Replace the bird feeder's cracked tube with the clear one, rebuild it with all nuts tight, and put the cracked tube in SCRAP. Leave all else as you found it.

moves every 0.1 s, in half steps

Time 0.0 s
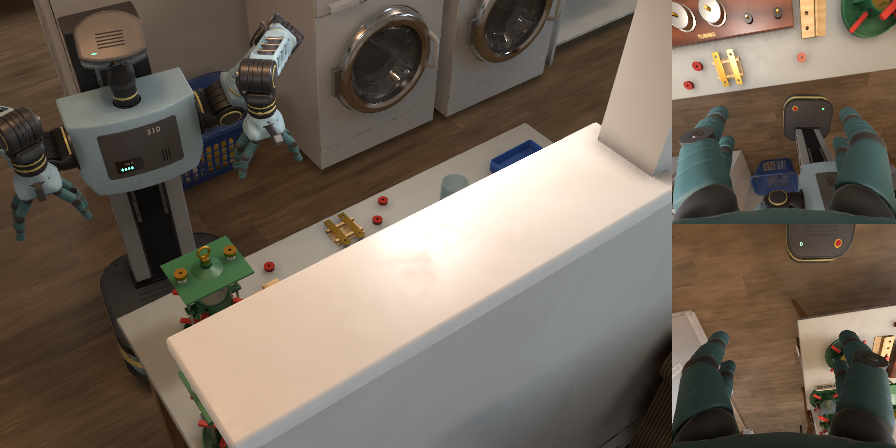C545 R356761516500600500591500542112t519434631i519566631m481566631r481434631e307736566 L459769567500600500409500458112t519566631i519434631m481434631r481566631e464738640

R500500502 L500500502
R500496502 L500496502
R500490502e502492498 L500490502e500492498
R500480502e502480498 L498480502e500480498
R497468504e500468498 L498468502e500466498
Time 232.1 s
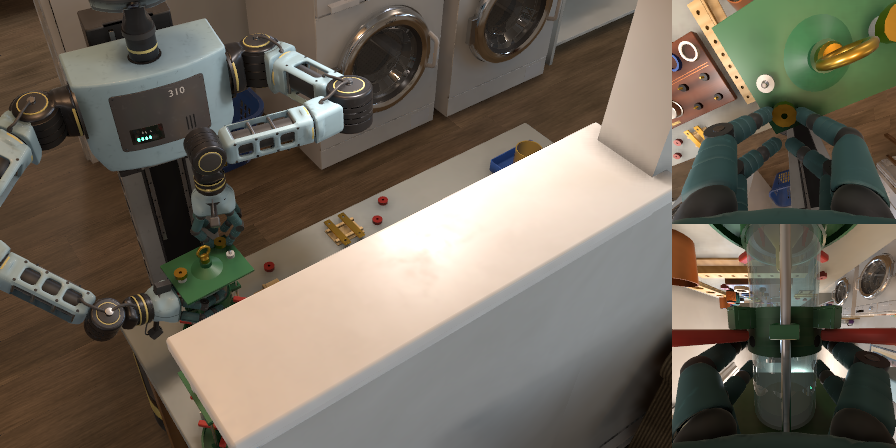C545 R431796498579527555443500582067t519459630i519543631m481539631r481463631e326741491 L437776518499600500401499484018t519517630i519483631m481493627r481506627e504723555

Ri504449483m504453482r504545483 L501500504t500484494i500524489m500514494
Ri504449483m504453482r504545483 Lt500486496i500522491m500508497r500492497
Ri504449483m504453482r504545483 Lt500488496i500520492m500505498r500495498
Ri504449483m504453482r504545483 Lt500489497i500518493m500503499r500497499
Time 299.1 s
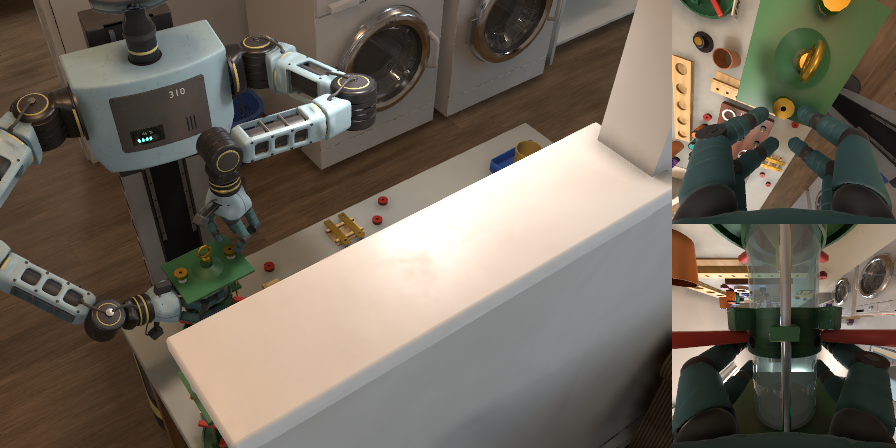C545 R431796498579527555443500582067t518459631i519543631m481539631r481463631e326741491 L446770511500600500416500554031t520522630i519476631m481484629r481515629e506723557

Ri505450483m505453482r505545483 L491490506500438500500t499502501r500509502
Ri505450483m505453482r505545483 L491492506500434500500m500495501
Ri505450483m505453482r505545483 L491494504500450500500i500500501m500497501
Ri505450483m505453482r505545483 L495496503500474500500t500501500r500502500
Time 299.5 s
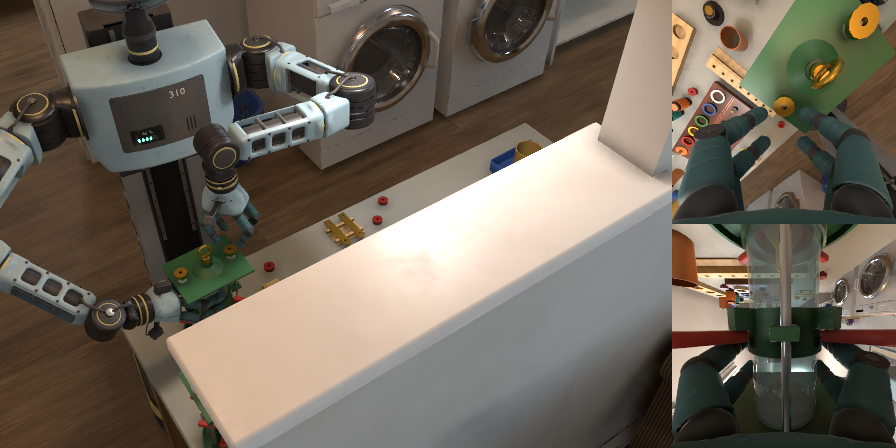C545 R431796498579527555443500582067t518459631i519543631m481539631r481463631e326741491 L444769511500600500403500524033t519524631i519475631m481476631r481523631e505722557

Ri505450483m505453482r505545483
Ri505450483m505453482r505545483
Ri505450483m505453482r505545483
Ri505450483m505453482r505545483
Ri505450483m505453482r505545483
Ri505450483m505453482r505545483
Ri505450483m505453482r505545483
Ri505450483m505453482r505545483
Ri505450483m505453482r505545483
Ri505450483m505453482r505545483 L499504504500502500500
Ri505450483m505453482r505545483 L502514502500512502500
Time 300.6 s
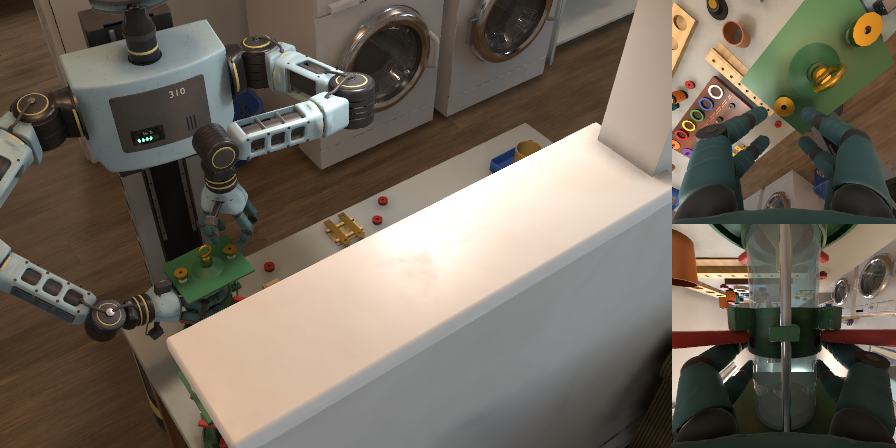C545 R431796498579527555443500582067t518459631i519543631m481539631r481463631e326741491 L444768511500600500402500520034t519525631i519475631m481475631r481525631e505722556

Ri505450483m505453482r505545483 L504526503500520502500
Ri505450483m505453482r505545483 L504532503500520502500
Ri505450483m505453482r505545483 L501528504500514500500
Ri505450483m505453482r505545483 L500518502498508500500
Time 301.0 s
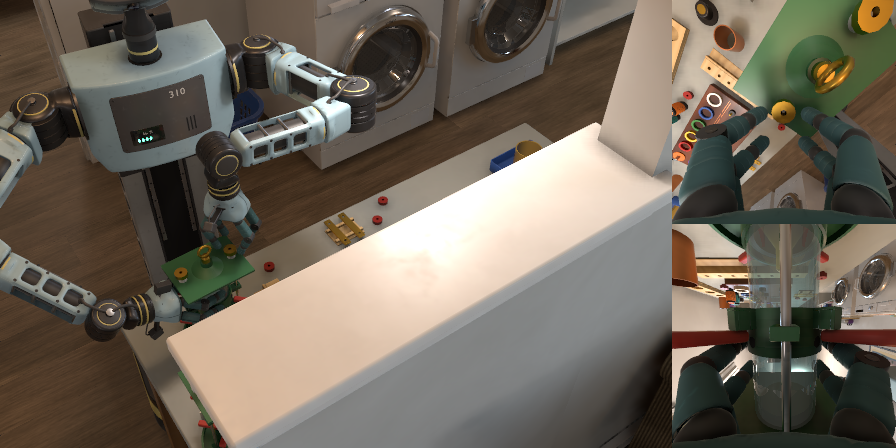C545 R431796498579527555443500582067t518459631i519543631m481539631r481463631e326741491 L445773511499600500405499530034t519525631i519475631m481475631r481525631e506724557

Ri505450483m505453482r505545483 Lt500492501i500509500m500509500r500493501
Ri505450483m505453482r505545483 Lt500489501i500513500m500512500r500489501
Ri505450483m505453482r505545483 Lt500488500m500511500r500489501
Ri505450483m505453482r505545483 L499500504500498500500t500496497i500509496m500508497r500493497
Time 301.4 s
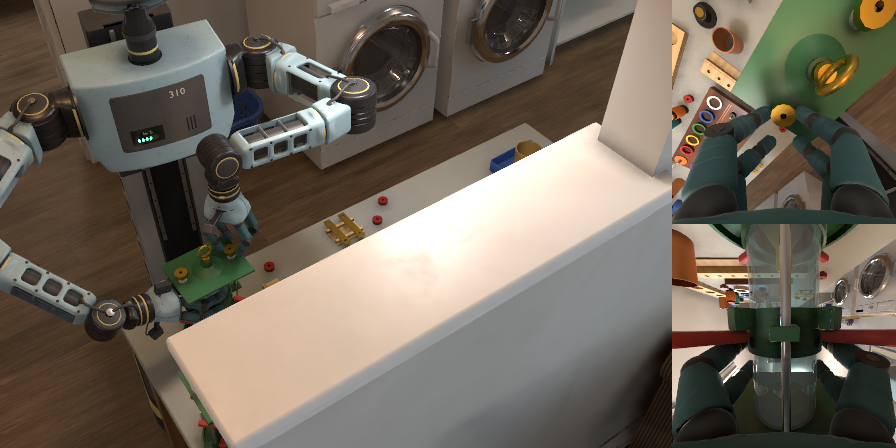C545 R431796498579527555443500582067t518459631i519543631m481539631r481463631e326741491 L445774511500600499405500531022t519518632i519480633m481485631r481516632e506725557

Ri505450483m505453482r505545483 Lt500483490i500529484m500524486r500477486
Ri505450483m505453482r505545483 Lt500472483i500544469m500536473r500464473
Ri505450483m505453482r505545483 Lt500469481i500546464m500534471r500465472
Ri505450483m505453482r505545483 Lm500530475r500470476
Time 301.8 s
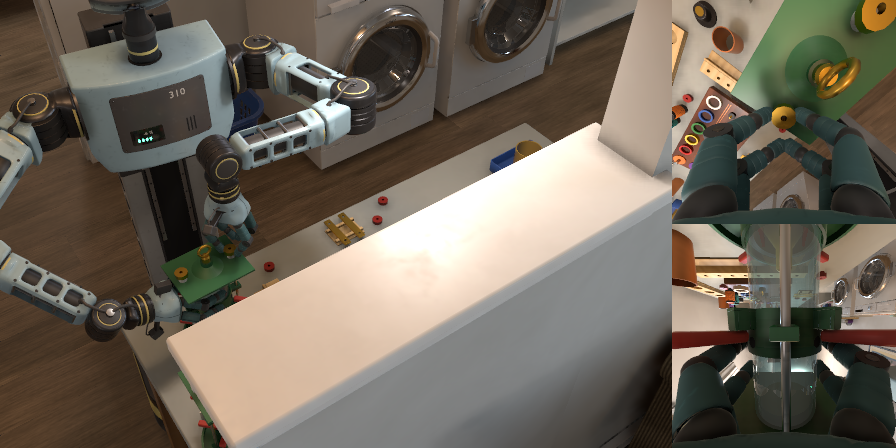C545 R431796498579527555443500582067t518459631i519543631m481539631r481463631e326741491 L444775511500600500405500531018t519517629i519483631m481496625r481506626e506725557

Ri505450483m505453482r505545483 Lt500468481i500547463m500531474r500468474
Ri505450483m505453482r505545483
Ri505450483m505453482r505545483
Ri505450483m505453482r505545483
Ri505450483m505453482r505545483
Ri505450483m505453482r505545483
Ri505450483m505453482r505545483 L501496504
Ri505450483m505453482r505545483 L501496504500508500500
Ri505450483m505453482r505545483 L504496503500518500500
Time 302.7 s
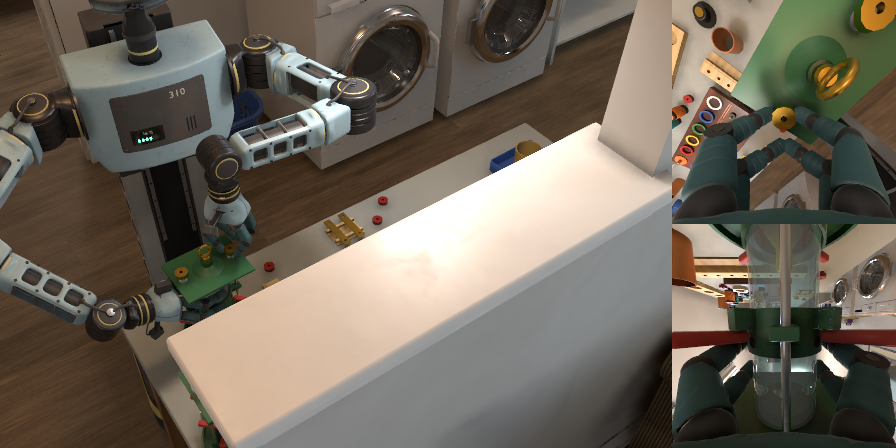C545 R431796498579527555443500582067t518459631i519543631m481539631r481463631e326741491 L445775511500600500405500533017t519516629i519483630m481496625r481505626e506725557

Ri505450483m505453482r505545483 L506496503500528500500
Ri505450483m505453482r505545483 L506496503500534500500
Ri505450483m505453482r505545483 L506496503500536500500e505496505
Ri505450483m505453482r505545483 L506496503500536500500
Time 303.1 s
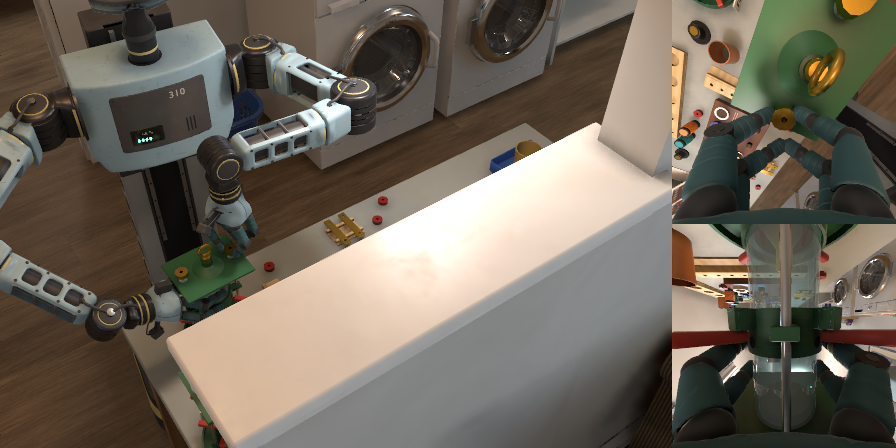C545 R432796499579527555443500582067t518459631i519543631m481539631r481463631e326741491 L445775510500600500413500550016t520516629i519484630m481496625r481505626e506725557

Ri505450483m505453482r505545483 L506496503500528500500
Ri505450483m505453482r505545483
Ri505450483m505453482r505545483 Lt498469482i501546463
Ri505450483m505453482r505545483
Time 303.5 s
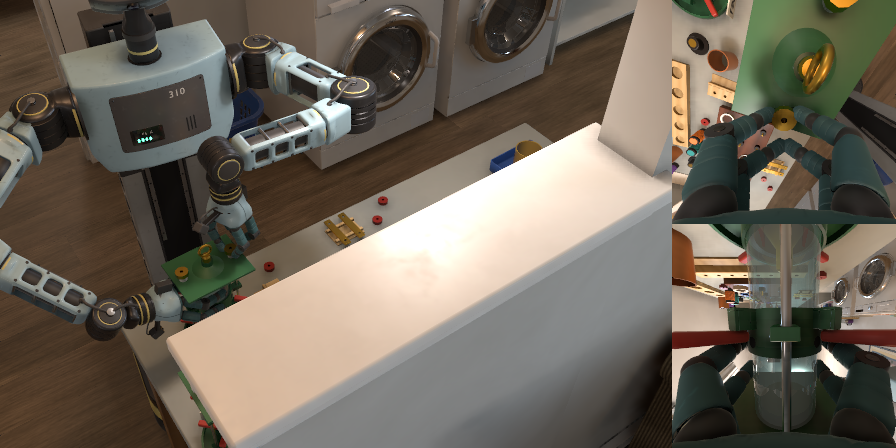C545 R432796499579527555443500582067t518459631i519543631m481539631r481463631e326741491 L446775510500600500418500557016t520516629i519484630m481496625r481505626e506724557

Ri505450483m505453482r505545483
Ri505450483m505453482r505545483
Ri505450483m505453482r505545483 Lt499479490i501534480m500522485r500477485
Ri505450483m505453482r505545483 Lt500495498i500509497m500506497r500494497
Ri505450483m505453482r505545483 Lt500501500i500498500m500499500r500501500
Ri505450483m505453482r505545483 L501490506t500503500i500497500m500497500r500503500
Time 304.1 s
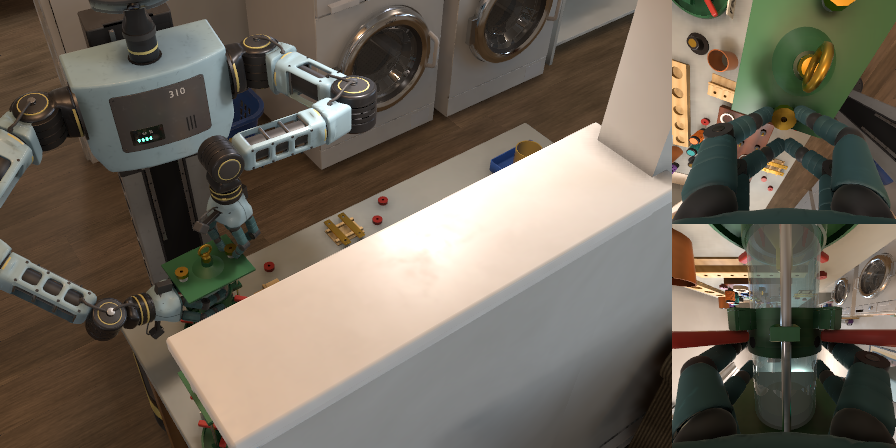C545 R432796499579527555443500582067t518459631i519543631m481539631r481463631e326741491 L446775510500600500418500557019t521518630i519482631m481495626r481507626e506724557

Ri505450483m505453482r505545483 L501478504t499506500i500494500m500491501r500508501
Ri505450483m505453482r505545483 L500452502t499508501i500494500m500487503r500512503
Ri505450483m505453482r505545483 L498430502500494502500t499506501m500486504r500513504
Ri505450483m505453482r505545483 L490420500500476500500t499502501m500489503r500510503
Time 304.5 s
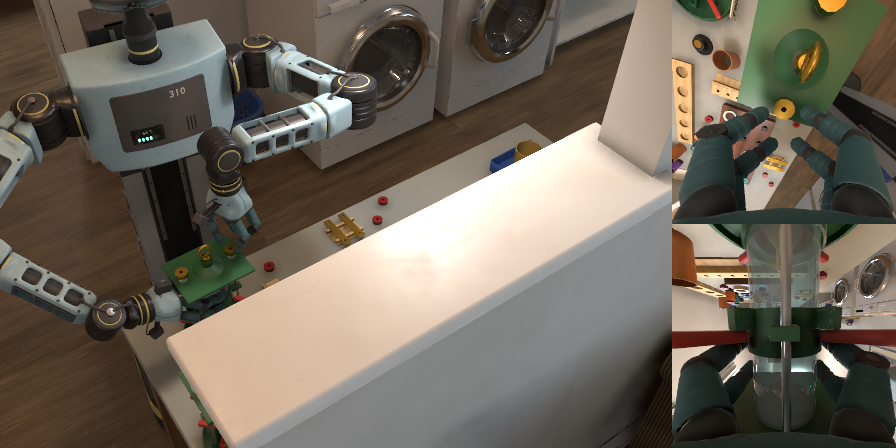C545 R432796498579527555443500582067t518459631i519543631m481539631r481463631e326741491 L446768510500600500418500557033t520525630i519476631m481484629r481517629e506722557

Ri505450483m505453482r505545483 L482430499500450500500i500499500m500492502r500507502
Ri505450483m505453482r505545483 L469454494500416500500
Ri505450483m505453482r505545483 L459476490500392500500m500497501r500503501
Ri505450483m505453482r505545483 L454492487500376500500
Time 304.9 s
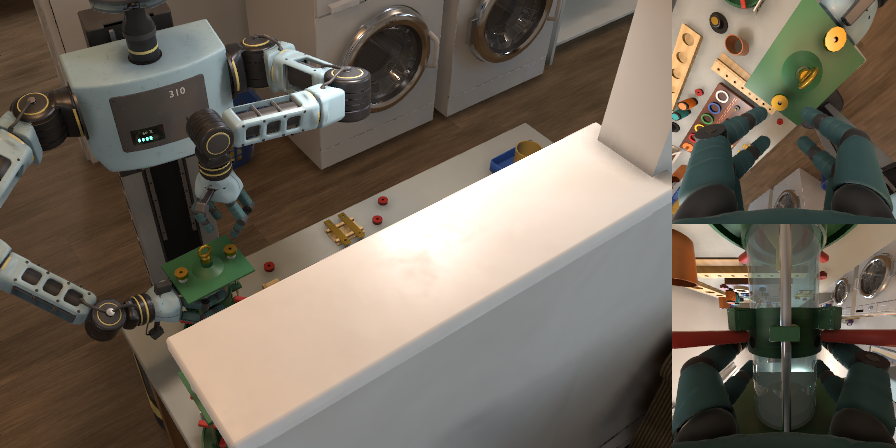C545 R432796498579527555443500582067t518459631i519543631m481539631r481463631e326741491 L442759509500600500402500519034t519525631i519475631m481476631r481524631e502716555

Ri505450483m505453482r505545483 L452496483500370500500e461474472
Ri505450483m505453482r505545483 L451500478500368500500
Ri505450483m505453482r505545483 L454498475498368500500
Ri505450483m505453482r505545483 L457500471498368502500
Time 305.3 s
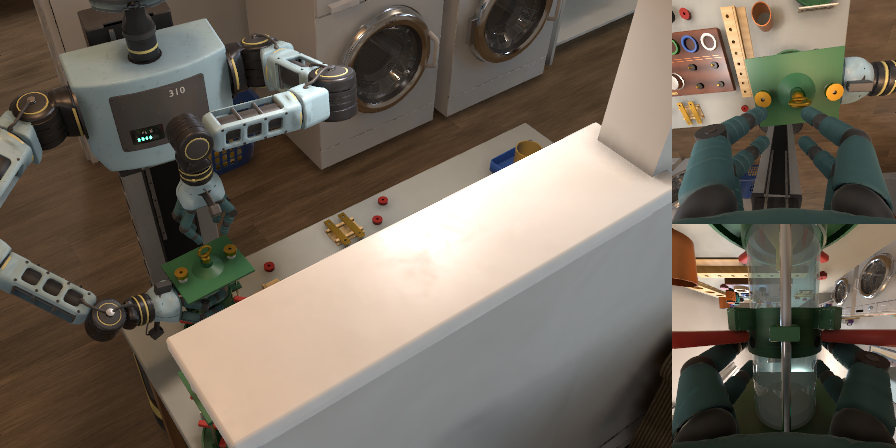C545 R431796498579527555443500582067t518459631i519543631m481539631r481463631e327741491 L433759506500600500416500446034t519525631i519475631m481475631r481525631e495712550

Ri505450483m505453482r505545483 L459498468498368502500
Ri505450483m505453482r505545483 L462498466500368502500
Ri505450483m505453482r505545483 L466498465500368500500
Ri505450483m505453482r505545483 L470498464500368500500
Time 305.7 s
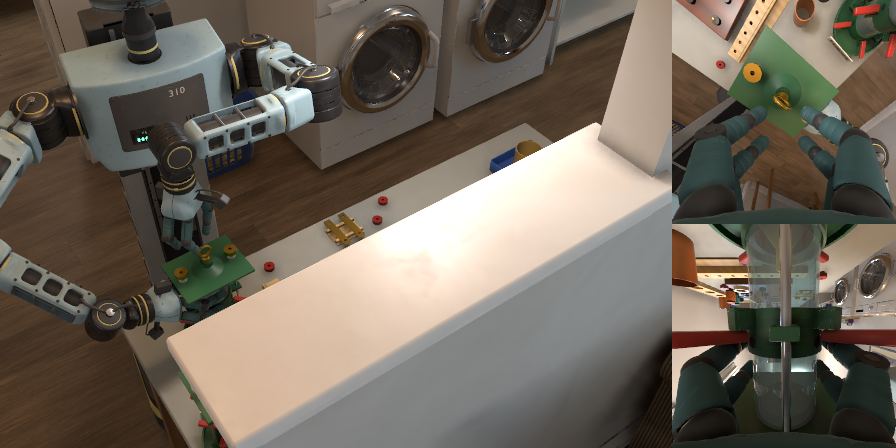C545 R431796498579527555443500582067t518459631i519543631m481539631r481463631e327741491 L427759499500600500479500402034t519525631i519475631m481475631r481525631e487709546

Ri505450483m505453482r505545483 L475498463498368500500
Ri505450483m505453482r505545483 L479498463498368500500
Ri505450483m505453482r505545483 L482498464498368500500
Ri505450483m505453482r505545483 L486498469500368502500
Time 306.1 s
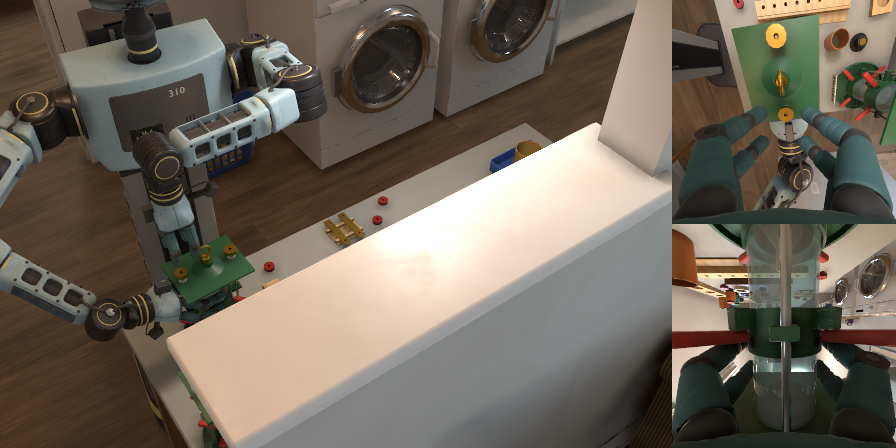C545 R431796498579527555443500582067t518459631i519543631m481539631r481463631e327741491 L423759493500600500553500416034t519525631i519475631m481475631r481525631e480707543

Ri505450483m505453482r505545483 L489504471500368502500
Ri505450483m505453482r505545483 L492516476498374502500e474490495
Ri505450483m505453482r505545483 L496532481498390500500
Ri505450483m505453482r505545483 L496546487498420500500
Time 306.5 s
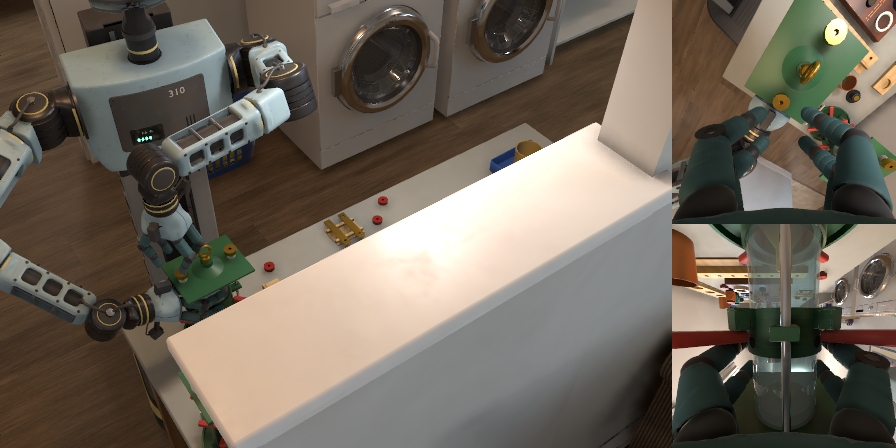C545 R431796498579527555443500582067t518459631i519543631m481539631r481463631e326741491 L421761488500600500597500474034t519525631i519475631m481475631r481525631e475706542

Ri505450483m505453482r505545483 L499550496500450500500
Ri505450483m505453482r505545483 L500536500
Ri505450483m505453482r505545483 L500520502
Ri505450483m505453482r505545483
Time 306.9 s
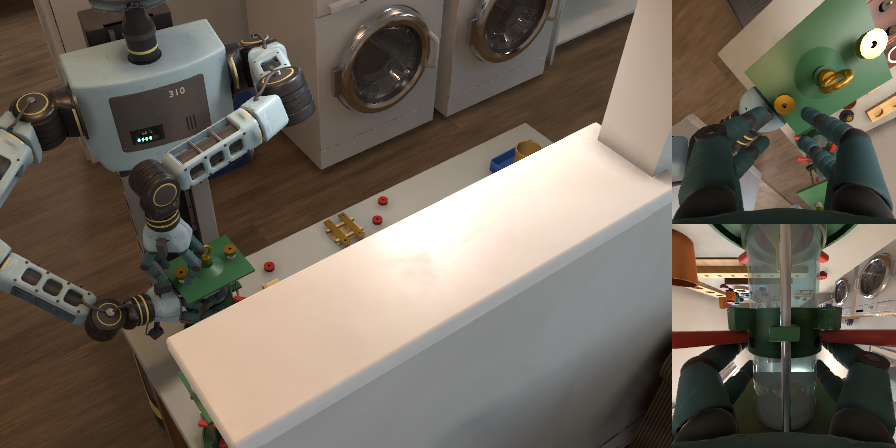C545 R431796498579527555443500582067t518459631i519543631m481539631r481463631e326741491 L421768487500600500600500496034t519525631i519475631m481475631r481525631e474708541

Ri505450483m505453482r505545483
Ri505450483m505453482r505545483
Ri505450483m505453482r505545483
Ri505450483m505453482r505545483
Ri505450483m505453482r505545483
Ri505450483m505453482r505545483
Ri505450483m505453482r505545483
Ri505450483m505453482r505545483 L501508504
Ri505450483m505453482r505545483 L501520506
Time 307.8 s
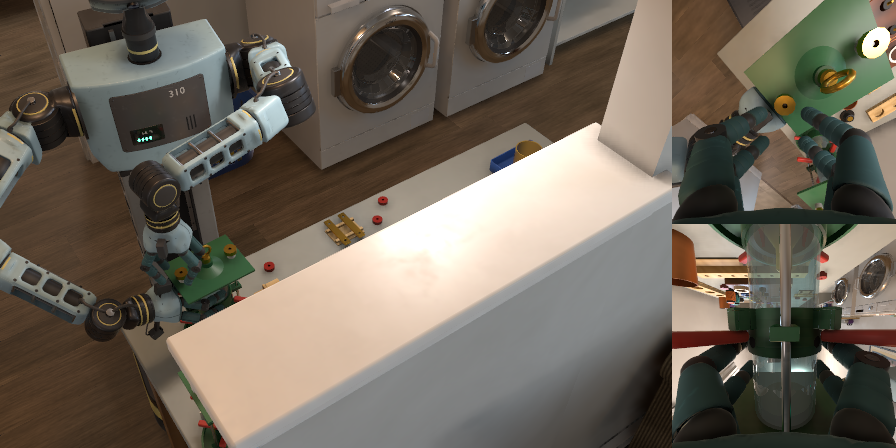C545 R431796498579527555443500582067t518459631i519543631m481539631r481463631e326741491 L421769487500600500600500495034t519525631i519475631m481475631r481525631e474708541

Ri505450483m505453482r505545483 L503530507500502500500
Ri505450483m505453482r505545483 L501530504
Ri505450483m505453482r505545483 L501524504
Ri505450483m505453482r505545483 Lt500498500i500502500m500502500r500498500
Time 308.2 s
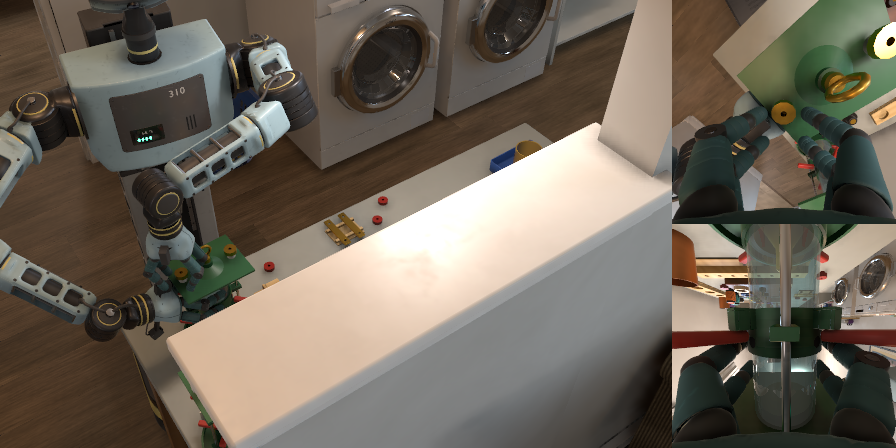C545 R431796498579527555443500582067t518459631i519543631m481539631r481463631e326741491 L421774487500600500600500495034t519525631i519475631m481475631r481525631e475710541

Ri505450483m505453482r505545483 Lt500489500i500512500m500512500r500488500
Ri505450483m505453482r505545483 Lt500489500
Ri505450483m505453482r505545483 Lt500496500i500504500m500504500r500496500
Ri505450483m505453482r505545483 Lt500489495i500519492m500517492r500483492
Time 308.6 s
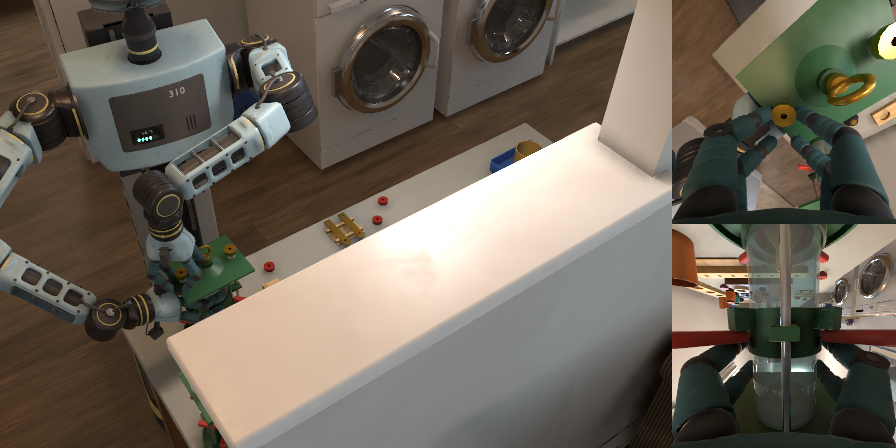C545 R431796498579527555443500582067t518459631i519543631m481539631r481463631e326741491 L421774487500600500600500495021t519518632i519481632m481485631r481515631e475710541

Ri505450483m505453482r505545483 Lt500477487i500537477m500532479r500468479
Ri505450483m504453482r505545483 L500500502498498500500t500468480i500547463m500541466r500459466
Ri505450483m504453482r505545483 L502498502m500532473r500468473
Ri505450483m504453482r505545483 Lt499468481i500547463m500532473r500467473
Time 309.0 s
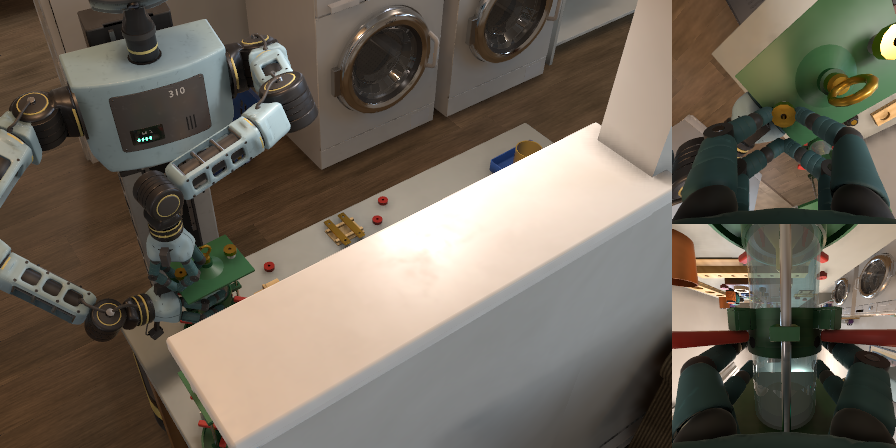C545 R431796498579527555443500582067t518459631i519543631m481539631r481463631e326741491 L421774487500600499600500495017t519516629i519483631m481495625r481505626e475710541

Ri505450483m504453482r505545483
Ri505450483m504453482r505545483
Ri505450483m504453482r505545483
Ri505450483m504453482r504545483
Ri505450483m504453482r504545483
Ri504450483m504453482r504545483
Ri504450483m504453482r504545483 L499498504500504498500
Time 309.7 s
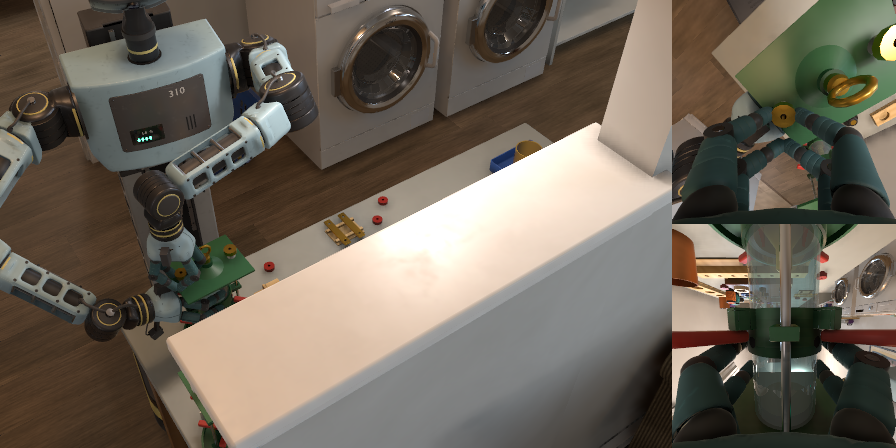C545 R431796498579527555443500582067t518459631i519543631m481539631r481463631e326741491 L421774487500600499600500496017t519516630i519483631m481495626r481505626e475710541

Ri504450483m504453482r504545483 L497498504500514498500
Ri504450483m504453482r504545483 L495498503500526500500
Ri504450483m504453482r504545483 L495498503500532500500
Ri504450483m504453482r504545483 L495498503500536500500
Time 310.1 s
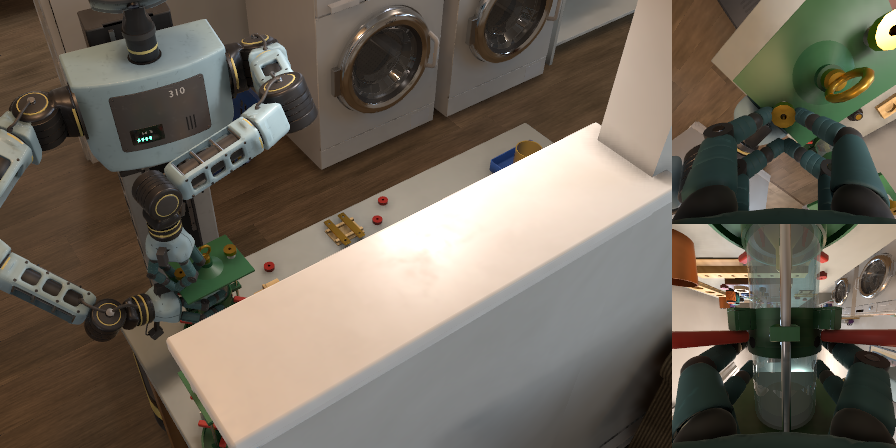C545 R431796498579527555443500582067t518459631i519543631m481539631r481463631e326741491 L420774487500600500599500484017t519516630i519483631m481495626r481505626e475711541

Ri504450483m504453482r504545483 L495498505500536500500
Ri504450483m504453482r504545483 L495498505500532500500
Ri504450483m504453482r504545483 L497498504500522500500
Ri504450483m504453482r504545483
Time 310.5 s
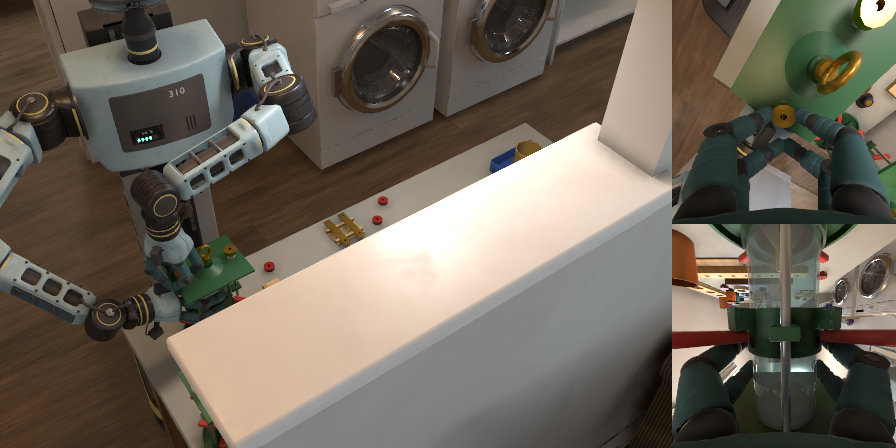C545 R431796498579527555443500582067t518459631i519543631m481539631r481463631e326741491 L420774487500600500594500467017t519516630i519483631m481495626r481505626e475711540

Ri504450483m504453482r504545483
Ri504450483m504453482r504545483
Ri504450483m504453482r504545483
Ri504450483m504453482r504545483
Ri504450483m504453482r504545483 L497496506500522498500
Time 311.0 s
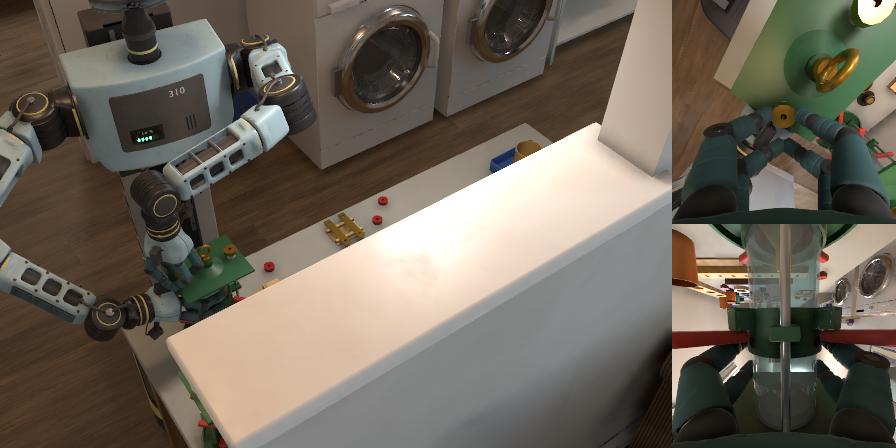C545 R431796498579527555443500582067t518459631i519543631m481539631r481463631e326741491 L420774487500600500594500465017t519516630i519483631m481495626r481505626e475711540

Ri504450483m504453482r504545483 L493496507500550498500
Ri504450483m504453482r504545483 L490496510500574500500
Ri504450483m504453482r504545483 L488496512500584500500
Ri504450483m504453482r504545483 L489496514500588500500
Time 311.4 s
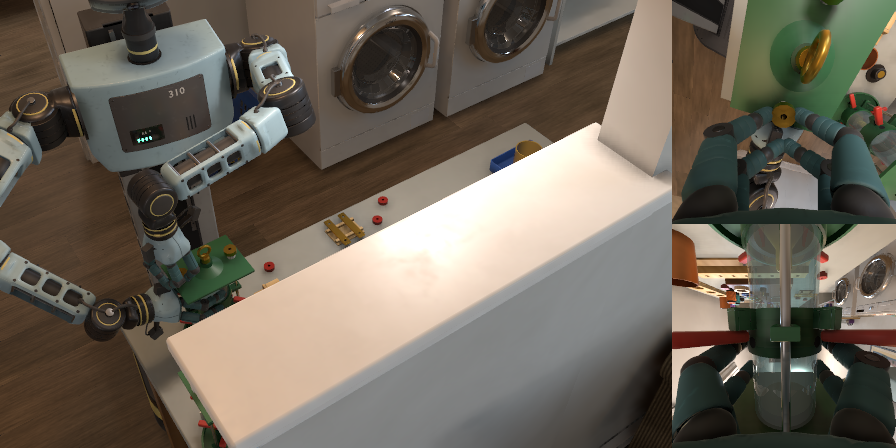C545 R431796498579527554444500583067t518459631i519543631m481539631r481463631e326741491 L418774488500600500576500435017t519516630i519483631m481495626r481505626e475712540

Ri504450483m504453482r504545483 L491496515498588500500
Ri504450483m504453482r504545483 L493496513500568500500
Ri504450483m504453482r504545483 L498496510500540500500
Ri504450483m504453482r504545483
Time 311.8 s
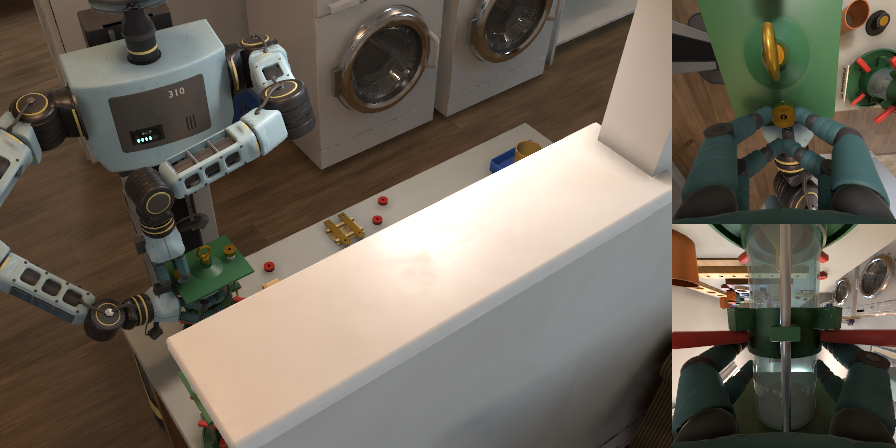C545 R431796498579527554444500583067t518459631i519543631m481539631r481463631e326741491 L417774489500600500543500410017t519516630i519483631m481495626r481505626e475714540

Ri504450483m504453482r504545483 L501496506
Ri504450483m504453482r504545483
Ri504450483m504453482r504545483
Ri504450483m504453482r504545483 L499496506498510498500
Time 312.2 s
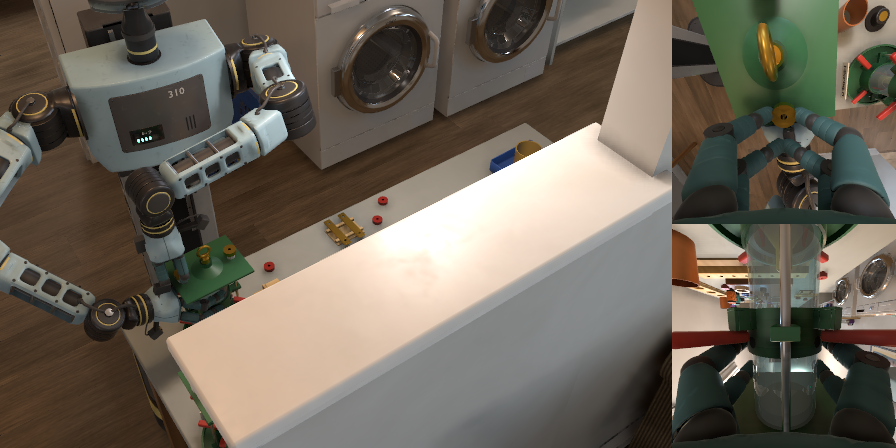C545 R431796498579527554444500583067t518459631i519543631m481539631r481463631e326741491 L417774489499600500542500409017t519516630i519483631m481495626r481505626e475714540

Ri504450483m504453482r504545483 L498496512498536498500
Ri504450483m504453482r504545483 L497496516498562498500
Ri504450483m504453482r504545483 L499496518500580500500
Ri504450483m504453482r504545483 L498496520500588500500
